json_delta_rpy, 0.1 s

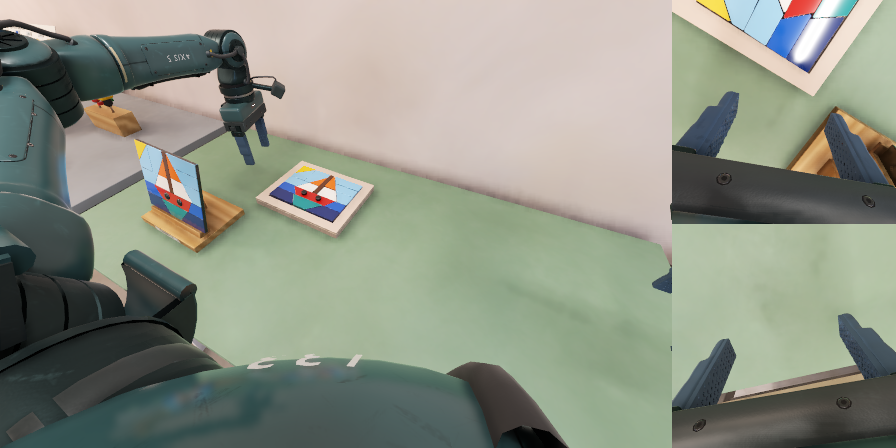R 441 -280 141, 0 0 -100, 100 -4 0, 93. L 508 481 134, 2 -7 -100, -96 -28 0, 78. Base. Head 29 46. Camera 100 39 460, 61 33 -72, 48 -88 0

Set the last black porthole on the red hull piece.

{"right": {"grip": 1.00}, "left": {"position": {"x": -1.8, "y": 10.3, "z": 4.3}, "rotation": {"roll": 1.0, "pitch": 0.3, "yaw": 0.0}, "grip": 1.00}}
